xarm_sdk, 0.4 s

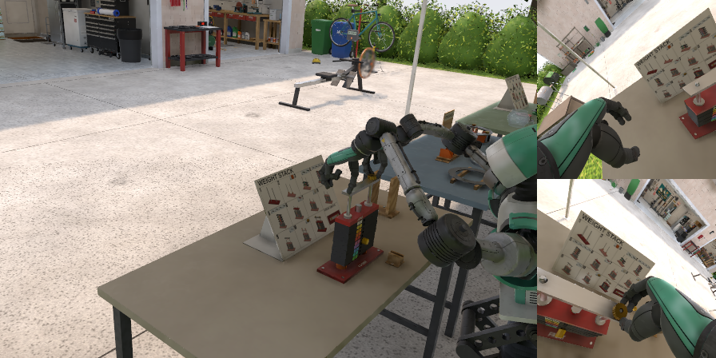R 529 -115 317, 1 -1 -100, 91 -42 1, 16, tips 10 32 123, 23 65 125, 6 59 123, -10 43 56, -22 42 51. L 559 216 382, 1 0 -100, -98 18 -1, 48, tips 15 -15 124, 24 -78 126, 6 -78 125, -10 -41 66, -21 -39 60. Base. Camera 230 1488 907, 37 -85 -37, -91 -41 5
right.set_servo_cartesian([529.3, -115.4, 316.7, 179.4, 0.1, 65.5])
right.set_gripper_position(138)
right.move_thumb(9.8, 31.5, 123.0)
right.move_index(22.9, 65.5, 125.1)
right.move_middle(5.5, 58.6, 122.6)
right.move_ring(-10.2, 43.4, 55.8)
right.move_little(-22.2, 41.9, 51.0)
left.set_servo_cartesian([559.0, 215.8, 382.4, -179.7, -0.1, -100.7])
left.set_gripper_position(426)
left.move_thumb(14.9, -15.1, 124.4)
left.move_index(24.2, -78.0, 125.7)
left.move_middle(6.3, -78.4, 125.1)
left.move_ring(-9.7, -40.6, 65.9)
left.move_little(-21.0, -38.9, 59.6)
base.move(0.0, 0.0, 0.0)

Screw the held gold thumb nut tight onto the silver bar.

right.set_servo_cartesian([531.1, -109.8, 317.2, 179.3, 0.2, 59.3])
right.set_gripper_position(5)
right.move_thumb(28.9, 58.2, 111.4)
right.move_index(20.8, 49.7, 119.2)
right.move_middle(5.5, 56.7, 122.6)
right.move_ring(-10.3, 43.6, 55.5)
right.move_little(-21.4, 41.1, 50.9)
left.set_servo_cartesian([560.0, 217.9, 381.4, -179.7, -0.3, -100.7])
left.set_gripper_position(424)
left.move_thumb(15.0, -14.5, 124.6)
left.move_middle(6.3, -78.4, 125.0)
left.move_ring(-9.8, -40.7, 65.9)
left.move_little(-20.7, -38.8, 59.6)
base.move(0.1, 0.1, 0.0)
